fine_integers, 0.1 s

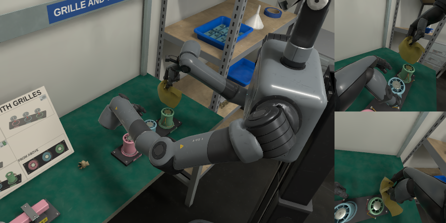R 442 -313 201, 3 32 -95, 50 -83 -27, 0, tips 21 54 117, 25 66 125, 6 48 122, -14 43 56. L 500 -152 120, -62 -35 -70, -49 87 0, 80, tips 17 1 123, 28 -95 125, 6 -95 125, -13 -40 67. Camera 221 815 1042, 14 -75 -65, -96 -27 10
44209,-31296,20077,-27353,-7179,-1616,0,2076,5396,11681,2522,6576,12472,560,4760,12231,-1356,4280,5619,49961,-15250,12000,6006,-22790,2558,7979,1666,127,12338,2797,-9486,12458,560,-9518,12459,-1309,-4015,6678

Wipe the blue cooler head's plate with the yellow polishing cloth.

46597,-27117,19840,-26186,-6509,-2278,0,2074,6868,10855,2322,4679,11774,560,3583,11511,-1343,4261,5626,49926,-15225,11958,6036,-22810,2529,7992,1672,199,12395,2799,-9414,12501,560,-9536,12460,-1310,-4013,6743
